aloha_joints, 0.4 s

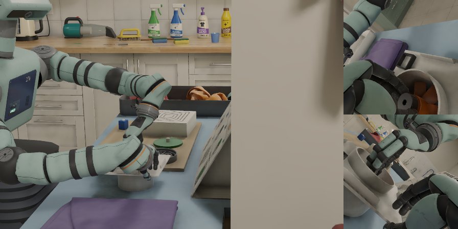R joints 56 50 -21 66 149 -96 -46, 595 -224 872, 4 49 -87, 7 87 50, 22, tips 13 22 105, 18 56 105, 3 57 105. L joints 95 10 -56 52 127 -91 -29, 531 -146 884, 0 1 -100, 36 93 1, 23, tips 12 -21 104, 17 -57 105, 3 -56 105. Torso joints 160. Base. Camera 953 -1605 1400, -20 95 -25, 98 20 -2
[1.663, 0.181, -0.971, 0.906, 2.209, -1.582, -0.501, 0.28, 0.012, -0.021, 0.104, 0.017, -0.057, 0.105, 0.003, -0.056, 0.105, 0.983, 0.876, -0.363, 1.160, 2.598, -1.675, -0.801, 0.27, 0.013, 0.022, 0.105, 0.018, 0.056, 0.105, 0.003, 0.057, 0.105, 0.160, 0.000, 0.000, 0.000]

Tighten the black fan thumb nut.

[1.723, 0.396, -1.253, 1.410, 1.599, -1.136, 0.674, 0.33, 0.013, -0.019, 0.104, 0.018, -0.058, 0.105, 0.003, -0.059, 0.105, 0.982, 0.875, -0.363, 1.155, 2.599, -1.677, -0.804, 0.27, 0.013, 0.023, 0.104, 0.018, 0.056, 0.105, 0.003, 0.057, 0.105, 0.161, 0.000, 0.000, 0.000]
